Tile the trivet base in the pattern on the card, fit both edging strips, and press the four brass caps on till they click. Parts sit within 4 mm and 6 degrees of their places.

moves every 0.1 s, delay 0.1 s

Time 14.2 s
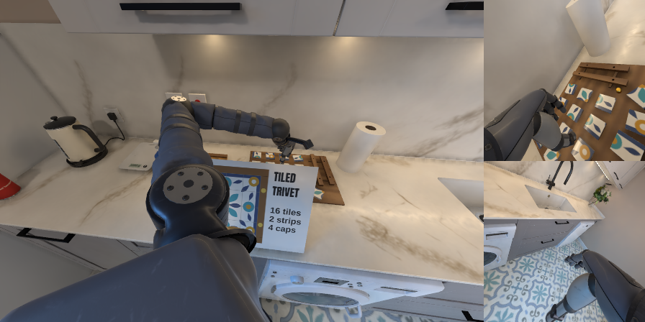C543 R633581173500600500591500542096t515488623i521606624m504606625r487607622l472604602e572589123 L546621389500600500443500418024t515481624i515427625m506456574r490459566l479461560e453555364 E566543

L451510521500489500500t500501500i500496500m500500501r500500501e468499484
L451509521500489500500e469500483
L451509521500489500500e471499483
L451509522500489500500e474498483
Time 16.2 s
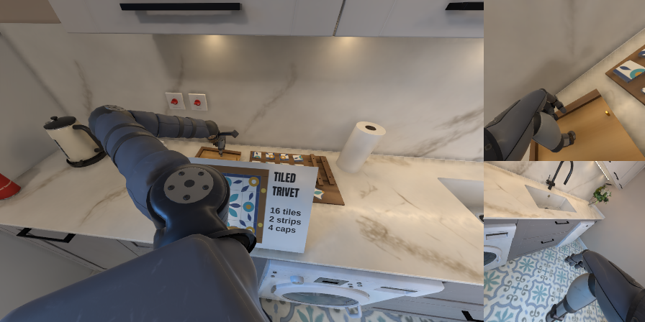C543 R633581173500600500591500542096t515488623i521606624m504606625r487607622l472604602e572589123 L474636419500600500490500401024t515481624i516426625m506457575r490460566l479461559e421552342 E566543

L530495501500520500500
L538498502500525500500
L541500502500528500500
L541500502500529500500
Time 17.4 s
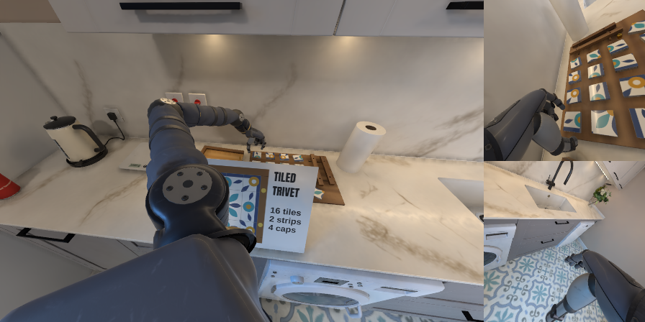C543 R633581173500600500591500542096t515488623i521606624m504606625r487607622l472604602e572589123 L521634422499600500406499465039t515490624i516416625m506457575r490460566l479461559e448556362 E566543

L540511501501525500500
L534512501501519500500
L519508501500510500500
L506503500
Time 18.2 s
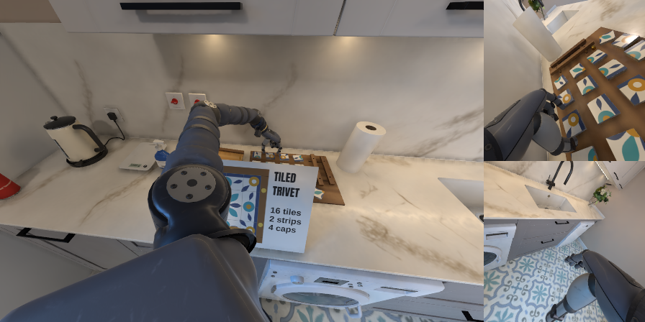C543 R633581173500600500591500542096t515488623i521606624m504606625r487607622l472604602e573589123 L539639422500600500400500503039t515490624i516416625m506457575r490460566l479461559e472560369 E566543

hold
L500500500
L500500500
hold
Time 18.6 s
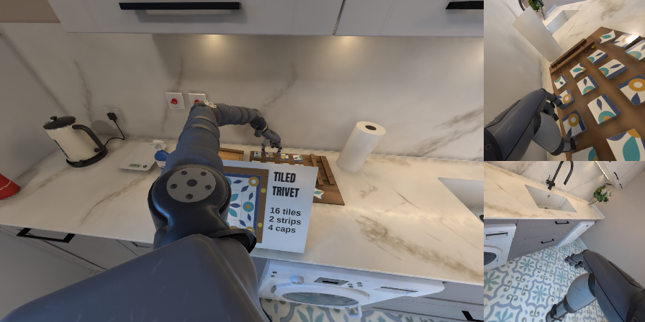C543 R633581173500600500591500542096t515488623i521606624m504606625r487607622l472604602e572589123 L539639422499600500400499503039t515490624i516416625m506457575r490460566l479461559e472560369 E566543

hold
hold
L500506499
L500512499
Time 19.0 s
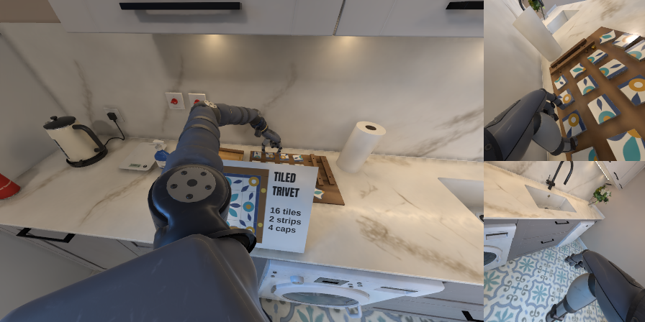C543 R633581173500600500591500542096t515488623i521606624m504606625r487607622l472604602e572589123 L539639422500600500400500503039t515490624i516416625m506457575r490460566l479461559e472560369 E566543

L500514499
L500512500
L500507500
hold
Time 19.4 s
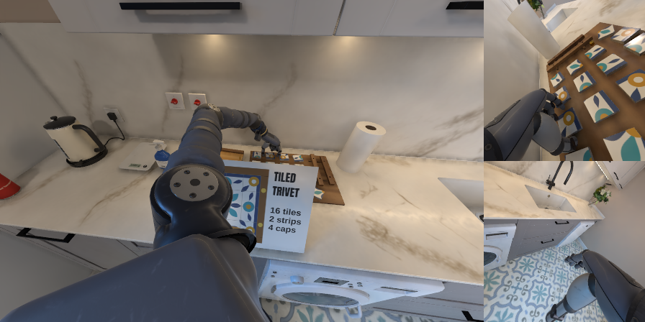C543 R633581173500600500591500542096t515488623i521606624m504606625r487607622l472604602e572589123 L540644422500600500400500503039t515490624i516416625m506457575r490460566l479461559e474562369 E566543

Li499499500
hold
Lt500494501i500505501
Li500506500
L500501501t500495500e498505499
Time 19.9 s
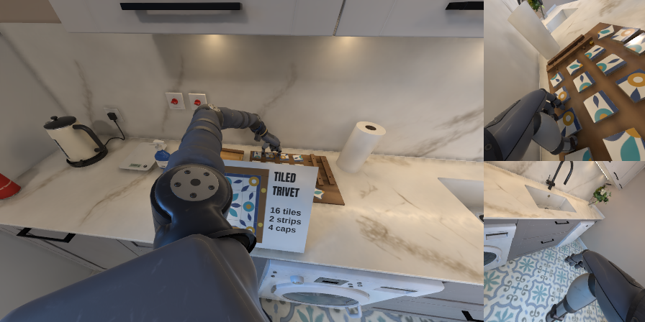C543 R633581174500600500591500542096t515488623i521606624m504606625r487607622l472604602e572589123 L540645422500600500400500503036t515488624i515417625m506457575r490460566l479461559e474563369 E566543

Lt500497500i500505500e498505499
Li500505500
Lt500497500
L500501500t500496500i500505500
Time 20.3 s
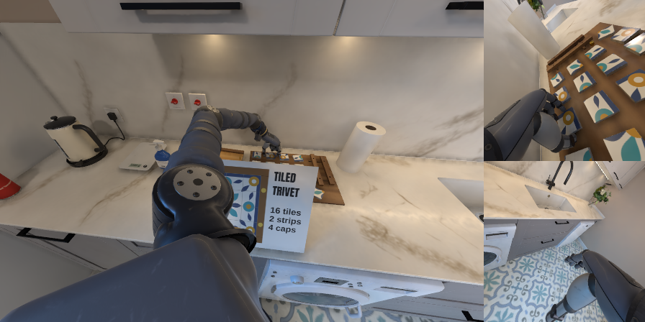C543 R633581174500600500591500542096t515488623i521606624m504606625r487607622l472604602e573589123 L540645422500600500400500503030t515485625i515422625m506457575r490460566l479461559e474564369 E566543

Li500501500
Lt500498500i501503500m500500499
Lt500492499i501508499m500500497r500500498l500500499
L499499500t501487498i502514498r500500497l501500497
L499488500t501486497i502515497m500500497
L498476500500499500500t501485497i502516497m500500497r500500497l501499497
L490474501500490500500m500500497r500500497
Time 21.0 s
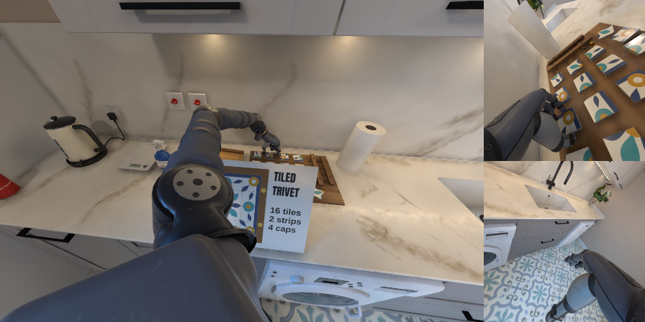C543 R633581173500600500591500542096t515488623i521606624m504606625r487607622l472604602e572589123 L539643422499600500400499503027t515483624i515425625m506456572r490460564l479461557e473563368 E566543

L481480500500480500500m500500497r500500497l500500498
L475489500500475500500m500500497r500500497l500500498
L474496500500473499500
L474500501500472500500m500500497r500499497l500499498
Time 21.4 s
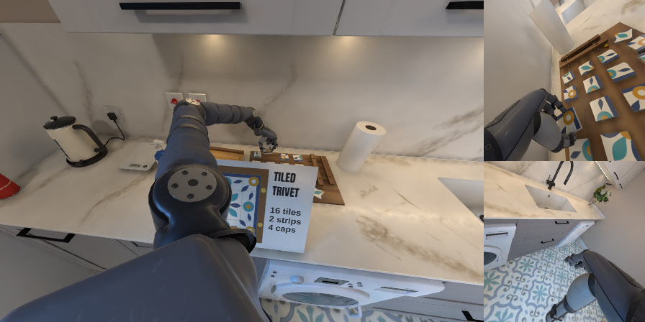C543 R633581174500600500591500542096t515488623i521606624m504606625r487607622l472604602e572589123 L533635422499600500402499479027t515483624i516425625m506456568r491460560l479460554e459558366 E566543

L474500501500472500500
L474500500500472500500m500500497l500499498
L474500500500472500500m500499498r499499498
L474500500500473500500
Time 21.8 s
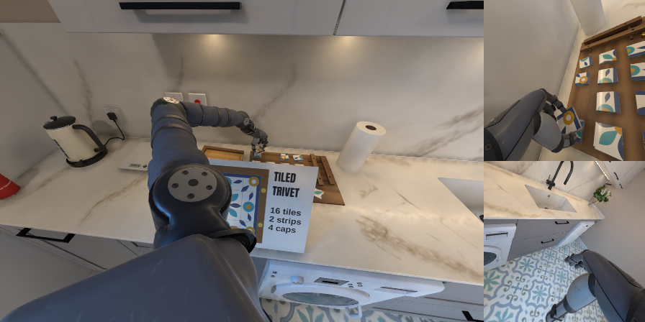C543 R633581173500600500591500542096t515488623i521606624m504606625r487607622l472604602e572589123 L523635422499600500416500446027t515483624i516425625m506456565r491459558l479459552e447555361 E566543

L474499501500473500500
L474500502500472500500
L474500502500471500500t502485498m500499499r500498499l500499500e487499493
L474500501500472500500e489502494
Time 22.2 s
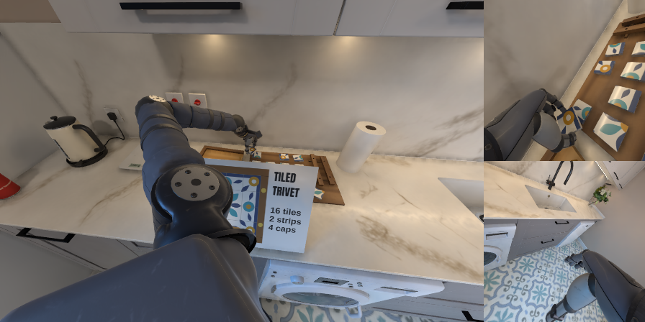C543 R633581173500600500591500542096t515488623i521606624m504606625r487607622l472604602e573589123 L511635423500600500448500415027t515483624i516425625m506455563r490459556l478459551e440552357 E566543

L474499501500472500500
L473499501500472500500
L474500501500472500500
L474500501500472500500
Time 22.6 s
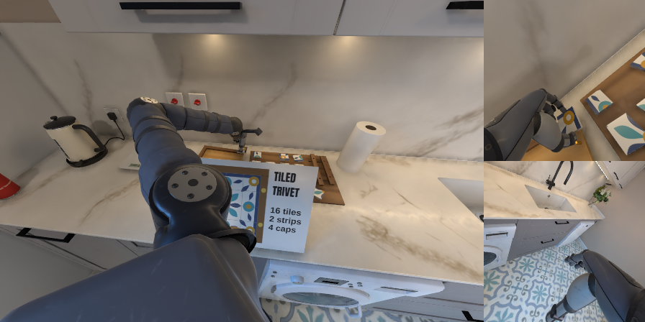C543 R633580173500600500591500542096t515488623i521606624m504606625r487607622l472604602e573589123 L501634423500600500482500402028t516483624i516425625m506454562r490457556l478458551e436552355 E566543

L474500501500472500500
L474500501500473501500
L474500501500473501500
L474500500500472500500
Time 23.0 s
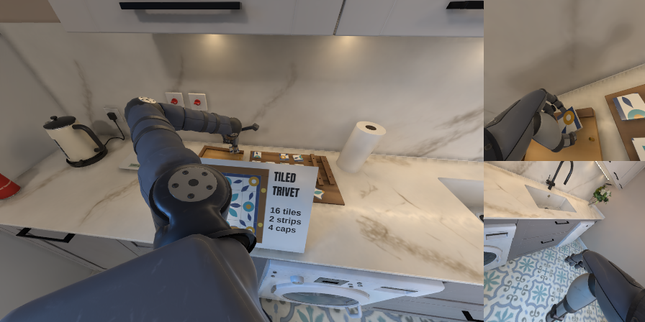C543 R633581173500600500591500542096t515488623i521606624m504606625r487607622l472604602e572589123 L488634423500600500527500404028t516483624i516425625m506454562r490457556l478458551e436552355 E566543

L474500500500472500500
L474500501499473500500
L475500501499473500500
L474500501500472501500
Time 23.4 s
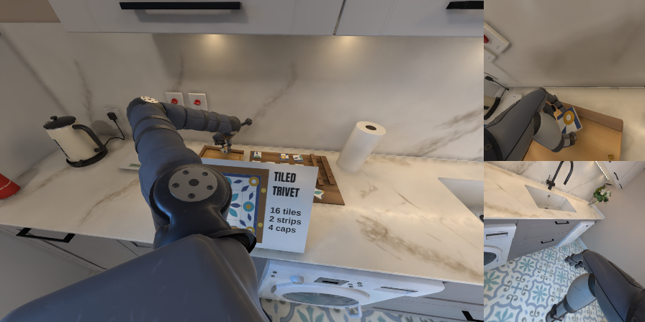C543 R633581173500600500591500542096t515488623i521606624m504606625r487607622l472604602e572589123 L477634423500600500563500423028t516483624i516425625m506454562r490457556l478458551e437552355 E566543

L473500501500472501500
L471502501500473500500e504504503
L469504500500474500500e503504503
L471504500500477500500e503503503
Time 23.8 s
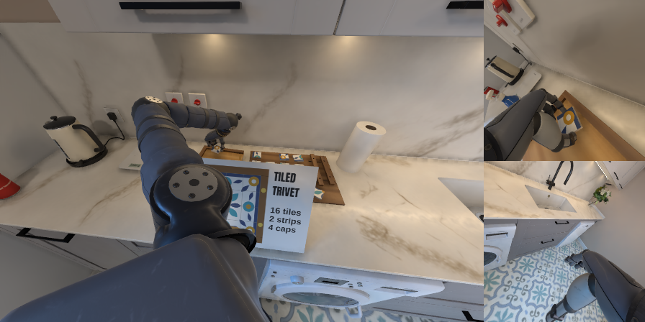C543 R633580173500600500591500542096t515488623i521606624m504606625r487607622l472604602e572589123 L465635424500600500589500454028t516483624i516425625m506454562r490457556l478458551e439553357 E566543

L475503501500482500500e504501503
L486502501500490500500e503501503
L495501500499496501500e502501502
hold
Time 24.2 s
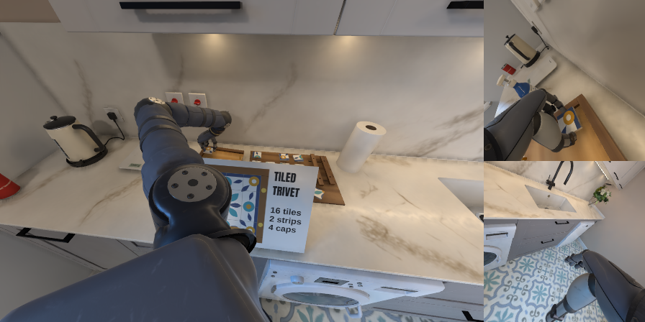C543 R633580173500600500591500542096t515488623i521606624m504606625r487607622l472604602e573589123 L455636424500600501598500480028t516483624i516425625m506454562r490457556l478458551e440554357 E566543

hold
hold
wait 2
L499500500
hold
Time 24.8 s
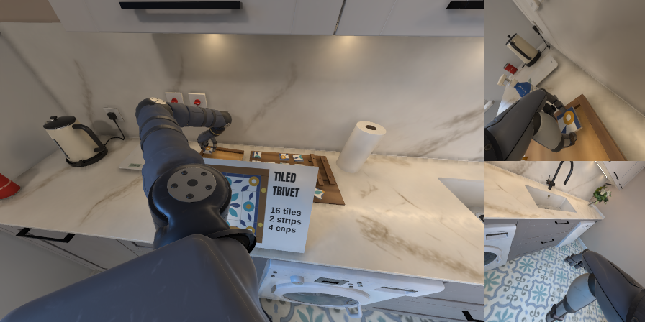C543 R633580173500600500591500542096t515488623i521606624m504606625r487607622l472604602e573589123 L455636424500600500598500480028t516483624i516425625m506454562r490457556l478458551e440554358 E566543

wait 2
L501499500
L503499501
L505500502
L505500502
L504500501
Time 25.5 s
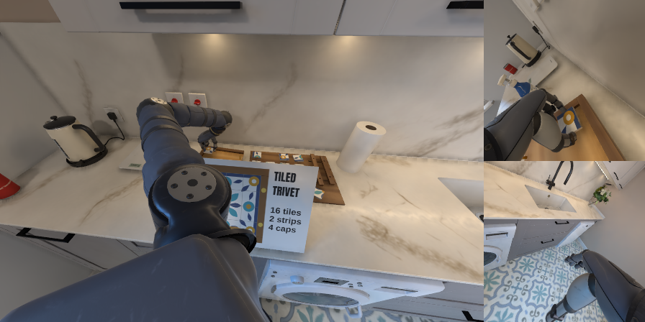C543 R633580173500600500591500542096t515488623i521606624m504606625r487607622l472604602e573589123 L456636424500600500598500480028t516483624i516425625m506454562r490457556l478458551e441554358 E566543

L503500501
L503500502
L504499502
L504499502
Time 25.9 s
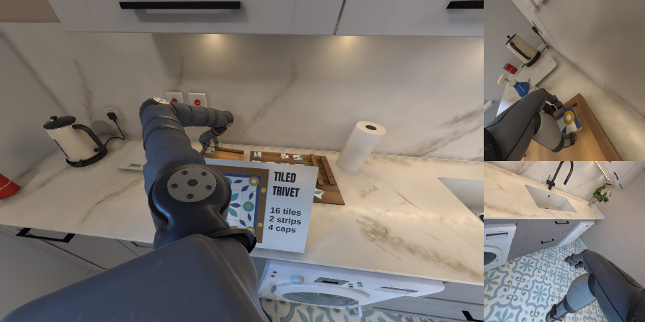C543 R633580173500600500591500542096t515488623i521606624m504606625r487607622l472604602e573589123 L457636425500600500598500480028t516483624i516425625m506454562r490457556l478458551e442554359 E566543

L504501501
L503507501
L501512500
L499513500
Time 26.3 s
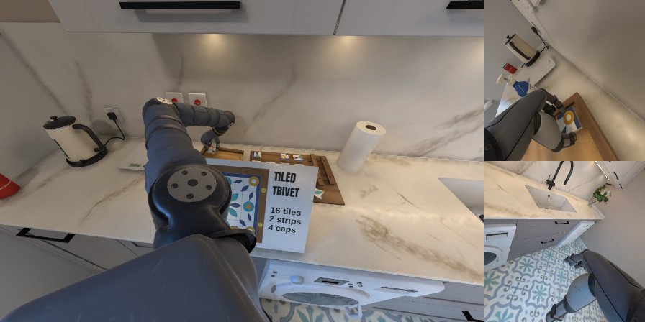C543 R633580173500600500591500542096t515488623i521606624m504606625r487607622l472604602e573589123 L459638426500600500598500480028t516483624i516425625m506454562r490457556l478458551e444555360 E566543

L499511500
L500506502
L501502503
L501500502
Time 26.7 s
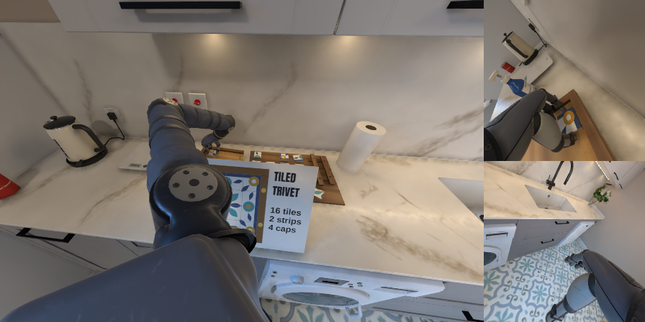C543 R633580173500600500591500542096t515488623i521606624m504606625r487607622l472604602e573589123 L459642426500600500598500480028t516483624i516425625m506454562r490457556l478458551e446555361 E566543

hold
hold
L500499500501500501500t500489498i501511498
L500498500501500503500t500496500i500504500
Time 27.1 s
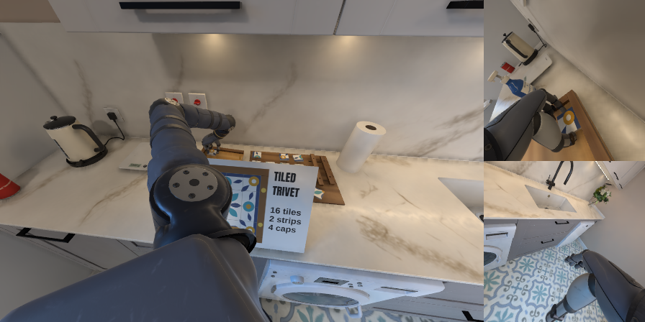C543 R633580173500600500591500542096t515488623i521606624m504606625r487607622l472604602e573589123 L459642427500600500598500480028t516483624i515425625m506454562r490457556l478458551e447555361 E566543

L501497500502500506500t500501500i500499500
L502496499502500509500t500502500i500498500
L503495499503500513500t500503500i500497500
L502495499503500514500t500504500i500496500
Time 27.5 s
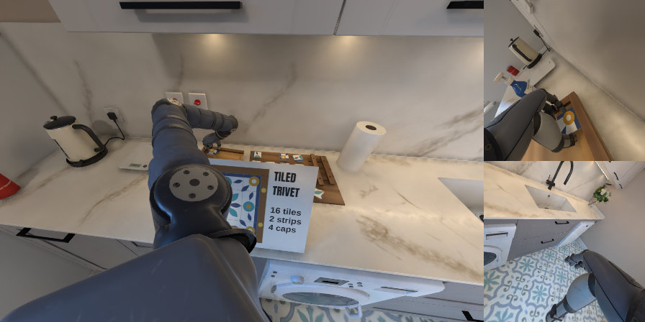C543 R633580173500600500591500542096t515488623i521606624m504606625r487607622l472604602e573589123 L459641427491600502598509480031t516485625i515423625m506454562r490457556l478458551e449556362 E566543

L495497501502500509500i500497500m500501503r500502502l500501502
L487499503i500498500m500501506r500501504
L484500503500500501500t499500500r500502507l501502505
L487500502m500500506
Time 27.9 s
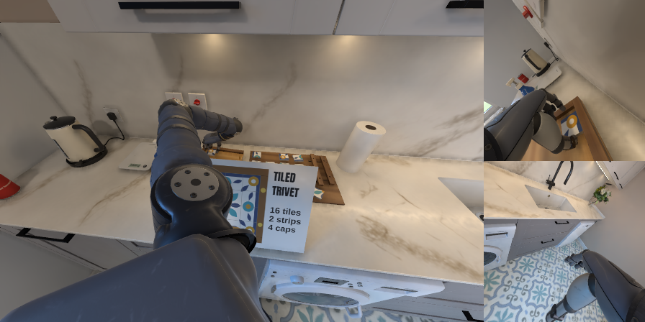C543 R633581173500600500591500542096t515488623i521606624m504606625r487607622l472604602e572589123 L457639427478597505596522481035t516488625i515420625m506455564r490458557l478459552e451557363 E566543

L493500501m500501504r500501504l501501504
hold
hold
hold
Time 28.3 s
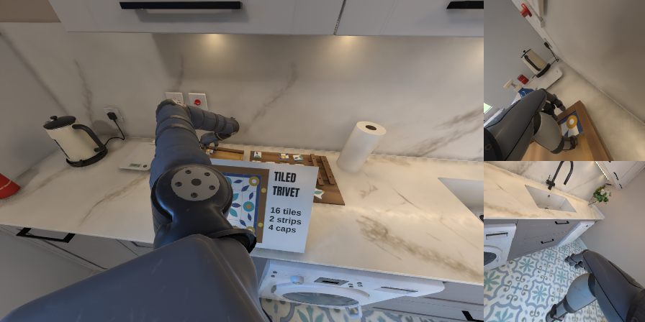C543 R633580173500600500591500542096t515488623i521606624m504606625r487607622l472604602e573589123 L453640428478597505595523481036t515489625i515419625m506456571r490459564l479460557e451557363 E566543

L500498500
L502494499500501500500
L508488497499503500500
L517485493499506499500m500500501r500500501l500500501
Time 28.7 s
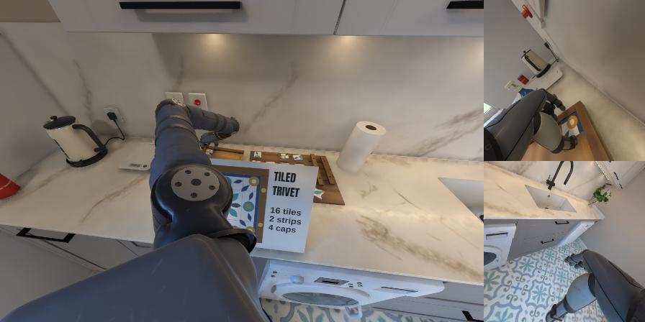C543 R633580173500600500591500542096t515488623i521606624m504606625r487607622l472604602e573589123 L454639428478597505595523480035t515488625i515419625m506457572r490459564l479460558e450556363 E566543

L532489487498511498500m500500502
L544496482497515498500r500500502l500500501
L550500479496518499500l500500501
L551500479496518499500m500500501
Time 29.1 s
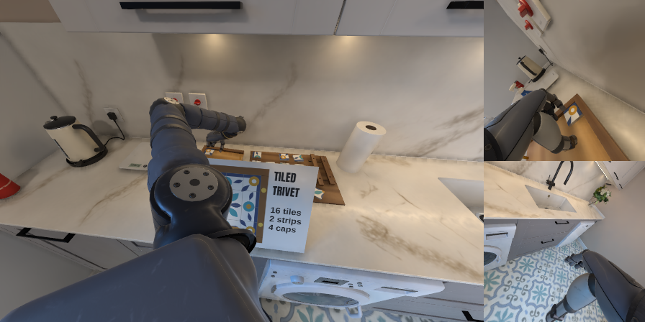C543 R633580174500600500591500542096t515488623i521606624m504606625r487607622l472604602e573589123 L466634423481598505592520466035t515488625i515419625m506457573r490460565l479461559e448555362 E566543

L551500479496518499500
L551500480496518499500
L550501480496518499500
L550500479496518499500
